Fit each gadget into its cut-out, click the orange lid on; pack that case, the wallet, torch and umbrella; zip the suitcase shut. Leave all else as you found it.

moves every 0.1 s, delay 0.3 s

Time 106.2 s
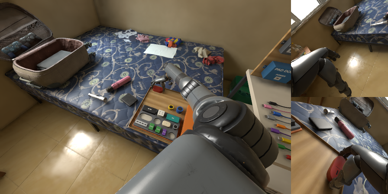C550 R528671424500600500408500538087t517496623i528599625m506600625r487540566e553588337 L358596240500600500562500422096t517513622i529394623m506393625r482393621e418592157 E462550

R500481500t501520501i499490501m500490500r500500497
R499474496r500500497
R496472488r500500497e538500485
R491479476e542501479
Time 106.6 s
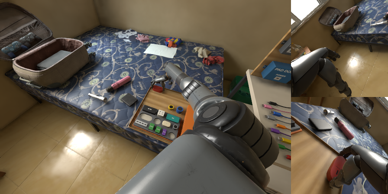C550 R528669424500600500408500538084t517498624i528597625m506599625r487540563e555588336 L358596240500600500562500422096t517513622i529394623m506393625r482393621e418592157 E462550

R485491462r500501497
R481499452
R480500450
R479500451r500501499
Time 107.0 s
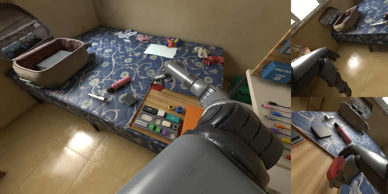C550 R524659414500600501408500538084t517498624i528597625m506599624r487540559e575590326 L358596240500600500562500422096t517513622i529394623m506393625r482393621e418592157 E462550

R480500452
R480500451
R480500451t501519501r500501499
R480500451
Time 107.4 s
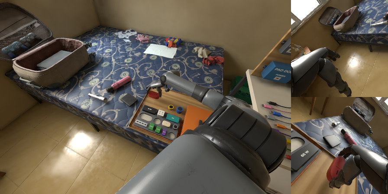C550 R515659392500600501408500538084t517498624i528597625m506599624r487542557e588591314 L358596240500600500562500422096t517513622i529394623m506393625r482393621e418592157 E462550

R480501452
R481502453
R483503456
R486507466
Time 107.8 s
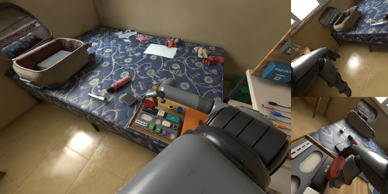C550 R507659371500600501408500538084t517498624i528597625m506599624r486543557e593593304 L358596240500600500562500422096t517513622i529394623m506393625r482393621e418592157 E462550

R492513481
R497514493
hold
R500501500
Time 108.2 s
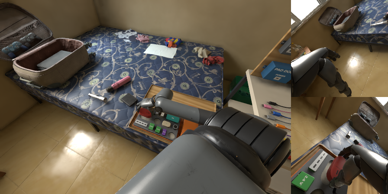C550 R501662356500600501408499538084t517498624i528597625m506599624r486543557e593597296 L358596240500600500562500422096t517513622i529394623m506393625r482393621e418592157 E462550

hold
hold
hold
R501500500
R503502500500498500500
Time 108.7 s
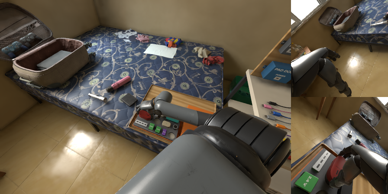C550 R501664356500600500408500538084t517498624i528597625m506599624r486543557e593598295 L358596240500600500562500422096t517513622i529394623m506393625r482393621e418592157 E462550

R504503501500497500500
R503503501
R501504500
R500505500
R500504500
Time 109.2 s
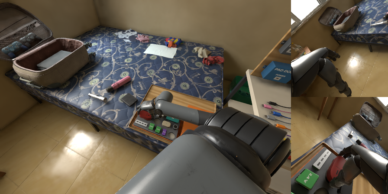C550 R502665356500600500407499536084t517498624i528597625m506599624r486543557e594597296 L358596240500600500562500422096t517513622i529394623m506393625r482393621e418592157 E462550

R500504500
R500504500
R500504500
R500504500
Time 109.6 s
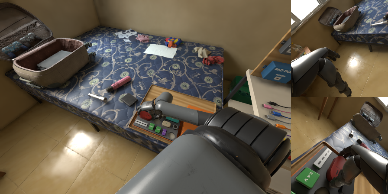C550 R502667356500600500407500536084t517498624i528597625m506599624r486543557e593598296 L358596240500600500562500422096t517513622i529394623m506393625r482393621e418592157 E462550

R500503500
hold
hold
Rt501514501i500493501m500493500
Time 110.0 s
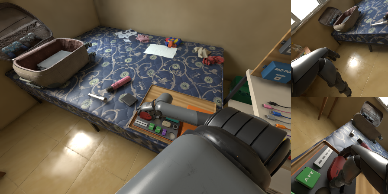C550 R502669356500600500407500536084t517498624i528597625m506599624r486543557e593598296 L358596240500600500562500422096t517513622i529394623m506393625r482393621e418592157 E462550

R500501500t500505500i500498500m500497500
Rt500499500i500501500m500501500
R500500500t500499500i500501500m500501500
R500499500t500499500i500502500m500502500
R501498500t500498500i500502500m500503500
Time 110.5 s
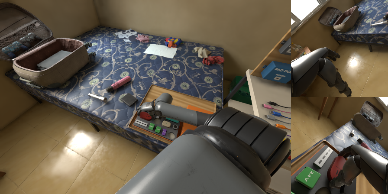C550 R502669356500600500407500536085t517497623i528597625m506599624r486543557e593598296 L358596240500600500562500422096t517513622i529394623m506393625r482393621e418592157 E462550

R500497500t500495500i500505500m500506500r500499502
R500495500t500494499m500504500r500499505
R502485501m500501500r500498506
R507477503500498500500r500498506
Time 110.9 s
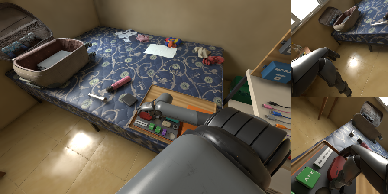C550 R502668356500600500407500536093t516493623i529602624m506603624r486543557e593598296 L358596240500600500562500422096t517513622i529394623m506393625r482393621e418592157 E462550

R520481509500487500500r500499505e516469518
R535490516499477499500r500500504e516458528
R545495522499472499500e510460528
R549497524499470500500e502475521
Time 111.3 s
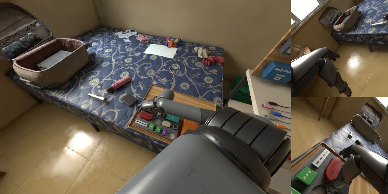C550 R506661358500600501404500528096t516489622i529604624m506605624r487540564e597591300 L358596240500600500562500422096t517513622i529394623m506393625r482393621e418592157 E462550

R550498524499469500500
R549499524499469501500
R549499525499469500500
R547500523499470500500
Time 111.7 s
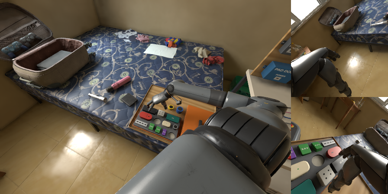C550 R527660368501600501401501485096t516489622i529604624m506605624r487541566e599579309 L358596240500600500562500422096t517513622i529394623m506393625r482393621e418592157 E462550

R536503517499477500500
R522507510500486500500
R511506504500493499500
hold
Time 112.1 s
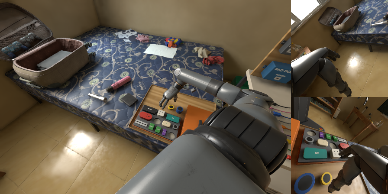C550 R545660377499600500416499446096t516489622i529604624m506605624r487541566e593580317 L358596240500600500562500422096t517513622i529394623m506393625r482393621e418592157 E462550

hold
hold
hold
hold
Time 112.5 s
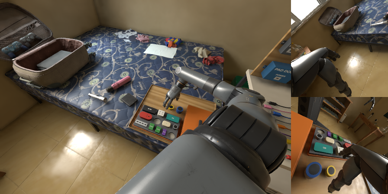C550 R548662378500600500419500441096t516489622i529604624m506605624r487541566e591581318 L358596240500600500562500422096t517513622i529394623m506393625r482393621e418592157 E462550

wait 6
Rt500506501i500497500m500498500
R501501500t500512501i499491500m500492500
R502502499t500516501i499487500m500487500
R502502499t500513500i499488500m500487500
Rt500512500i499487500m500488500
R501502499i499494500m500489500
R501508499i500495500m500495500
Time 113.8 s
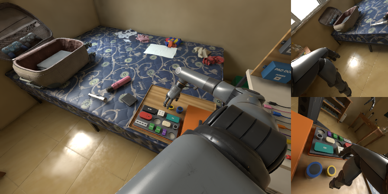C550 R549662378500600500419500441080t516500623i528595625m506597624r487541566e591581318 L358596240500600500562500422096t517513622i529394623m506393625r482393621e418592157 E462550

R501515500t500502500i500499500m500501500
R500517501t501505500i500498500m500501500r500500499
R499517500t501500500m500498500r500500501
R500516500t500502500i500498500r500499500
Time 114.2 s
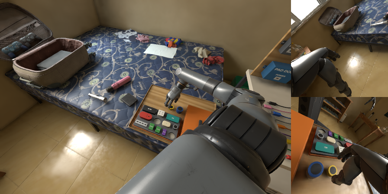C550 R549665377500600500419500441056t517511623i527584625m506584624r487541566e590583318 L358596240500600500562500422096t517513622i529394623m506393625r482393621e418592157 E462550

R500514500t500498500i500499500r500500501
R500508500
hold
hold
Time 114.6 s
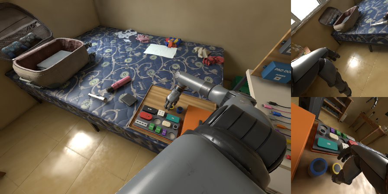C550 R549672378500600500419500441052t517513623i527582625m506583624r487540567e586587319 L358596240500600500562500422096t517513622i529394623m506393625r482393621e418592157 E462550

Rt500503500i500497500m500497500
Rt500505500i500495500m500495500
Rm500495500
Rt500504500i500495500m500495500
Rt500504500i500495500m500495500
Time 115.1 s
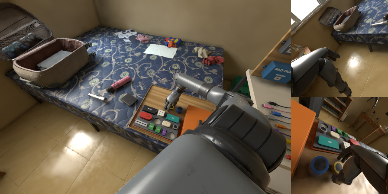C550 R549674377500600500419500441051t517513623i527580625m506581624r487540567e586587319 L358596240500600500562500422096t517513622i529394623m506393625r482393621e418592157 E462550

Ri500495500m500495500
Rt500504500i500495500m500495500
Rt500504500i500495500m500495500
Rt500499500i500499500m500495500
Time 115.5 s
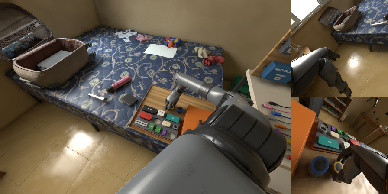C550 R549674377500600500419500441041t517518623i526575625m506576624r487540567e586587319 L358596240500600500562500422096t517513622i529394623m506393625r482393621e418592157 E462550

Rt499500500i500499500m500499500
Rt500508499i500496499m500498499r500500499
Rt501516497i499493498m500496498r500500497
R500498500t502515497
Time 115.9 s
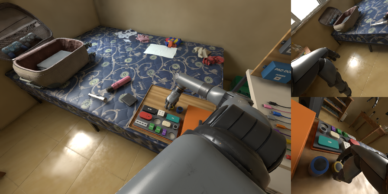C550 R549674377500600500419500441035t517519624i526571625m506570625r487540567e586587319 L358596240500600500562500422096t517513622i529394623m506393625r482393621e418592157 E462550

R500487500i499493499m500494499r500500497
R500474500r500500497
R500467497i499492499m500493498r500500497
R499467490t501513497i499491498r500500497e520478493
